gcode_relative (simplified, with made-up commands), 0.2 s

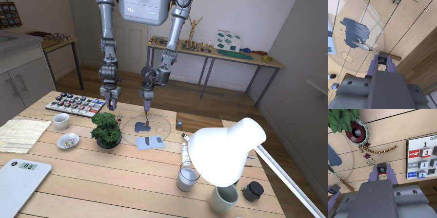R 518 -60 71, 2 -1 -100, -3 -100 1, 24. L 468 131 71, 1 0 -100, -92 -38 -1, 24. Base. Camera 1200 240 616, -80 0 -59, -10 99 13

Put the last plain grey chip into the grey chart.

T1 G91 G1 X0.0 Y0.0 Z0.0 A0.0 B0.0 C0.0 S0.2
T2 G91 G1 X0.0 Y0.0 Z0.0 A0.0 B0.0 C0.0 S0.2
M100 (base) 0.2 -62.0 0.0
